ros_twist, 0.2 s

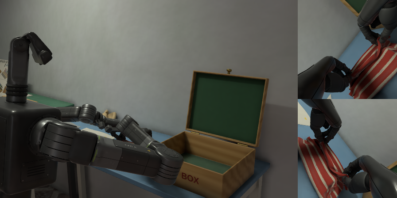R 579 -78 49, 31 0 -95, 89 37 28, 0, tips 20 47 122, 25 58 126, 6 46 121, -10 43 56, -22 42 51. L 590 77 49, 30 1 -95, -89 36 -28, 0, tips 19 -52 121, 25 -61 127, 5 -41 118, -10 -43 56, -22 -42 51. Base. Camera -420 -942 615, 75 62 -25, 63 -77 -1

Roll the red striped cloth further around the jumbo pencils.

right_twist: {linear: {x: 0.000, y: 0.000, z: 0.000}, angular: {x: 0.00, y: 0.00, z: 0.00}}
right_gripper: {position: 0.000}
right_thumb: {thumb_x: 0.000, thumb_y: 0.000, thumb_z: 0.000}
right_index: {index_x: 0.000, index_y: 0.000, index_z: 0.000}
right_middle: {middle_x: 0.000, middle_y: 0.000, middle_z: 0.000}
right_ring: {ring_x: 0.000, ring_y: 0.000, ring_z: 0.000}
right_little: {little_x: 0.000, little_y: 0.000, little_z: 0.000}
left_twist: {linear: {x: 0.000, y: 0.000, z: 0.000}, angular: {x: 0.00, y: 0.00, z: 0.00}}
left_gripper: {position: 0.000}
left_thumb: {thumb_x: 0.000, thumb_y: 0.000, thumb_z: 0.000}
left_index: {index_x: 0.000, index_y: 0.000, index_z: 0.000}
left_middle: {middle_x: 0.000, middle_y: 0.000, middle_z: 0.000}
left_ring: {ring_x: 0.000, ring_y: 0.000, ring_z: 0.000}
left_little: {little_x: 0.000, little_y: 0.000, little_z: 0.000}
cmd_vel: {linear: {x: 0.000, y: 0.000}, angular: {z: 0.00}}
